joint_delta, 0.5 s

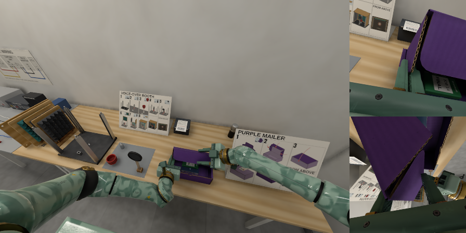R joints 51 35 -80 87 100 -35 -59, 464 -39 169, 20 75 -63, -95 0 -31, 51. L joints 36 24 -96 86 -17 -88 139, 461 108 110, 96 3 -29, 2 -100 -1, 3. Torso joints 487. Base. Camera 109 18 733, 74 16 -66, 22 -98 0

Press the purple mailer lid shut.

R500499497496497499504499 L502507498510495507505527 B500500500
